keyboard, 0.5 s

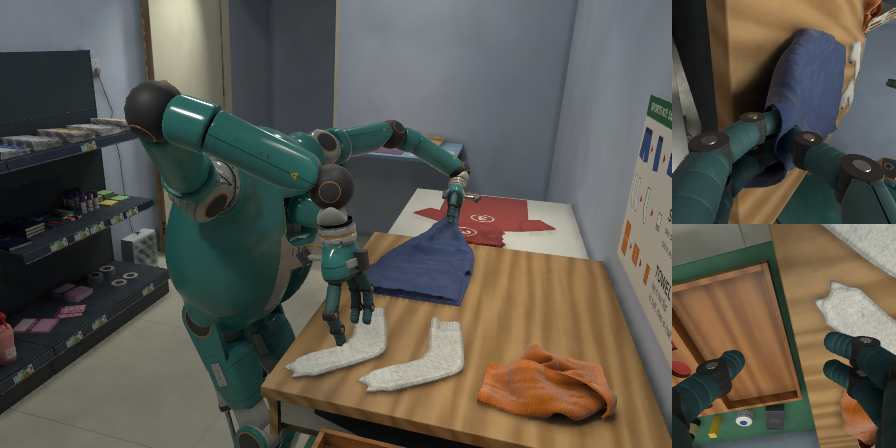R 36 454 796, 16 98 -7, 46 -1 89, 59, tips 0 -38 146, 12 37 147, -12 38 146. L 383 553 1645, -25 50 -83, -15 -87 -48, 0, tips 0 4 146, 12 -4 148, -12 -4 146. Base. Camera 1476, 1 33 94, 100 -3 0

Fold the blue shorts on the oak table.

L> d8 f26 w18
